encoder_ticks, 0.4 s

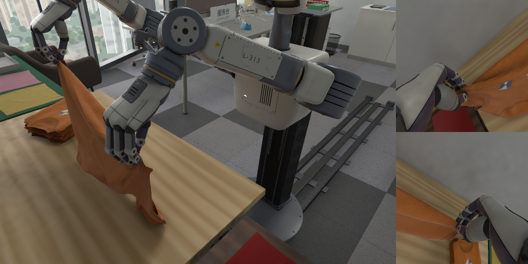R joints 118 26 -79 46 -102 90 -158, 703 -255 1151, 0 0 -100, 100 -5 0, 0, tips 17 43 123, 21 57 126, 4 56 125, -12 51 122, -28 53 109. L joints 115 21 -88 52 84 -80 29, 724 161 1085, 0 0 -100, -100 5 0, 2, tips 16 -44 121, 21 -60 125, 4 -61 124, -12 -57 122, -28 -59 109. Torso joints 517. Base. Camera 897 537 1387, -55 -63 -55, -75 66 0
3390,2340,1145,2572,885,3069,249,0,17,43,123,21,57,126,4,56,125,-12,51,122,-28,53,109,3353,2286,1047,2639,3000,1135,2376,2,16,-44,121,21,-60,125,4,-61,124,-12,-57,122,-28,-59,109,517,0,0,2048

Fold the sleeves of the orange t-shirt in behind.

3389,2344,1142,2580,887,3066,253,0,16,54,118,21,47,122,5,53,124,-12,51,122,-28,53,109,3352,2289,1044,2644,3001,1137,2379,0,16,-52,118,21,-54,122,4,-58,123,-12,-57,122,-28,-59,109,558,0,0,2048
